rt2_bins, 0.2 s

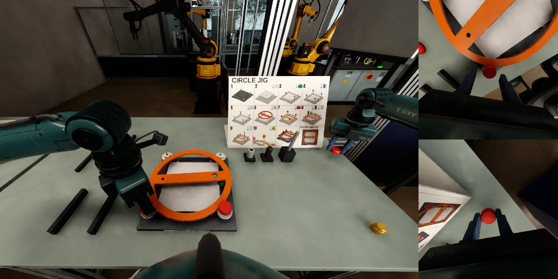R 534 -507 890, 0 -1 -100, -51 -86 0, 33. L 291 158 944, 0 0 -100, -77 -64 0, 51. Base. Head 0 38. Camera 116 0 1264, 79 0 -61, 0 -100 0

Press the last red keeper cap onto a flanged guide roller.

0 127 135 163 128 128 128 255 147 143 136 128 128 128 138 128 128 128 128 128
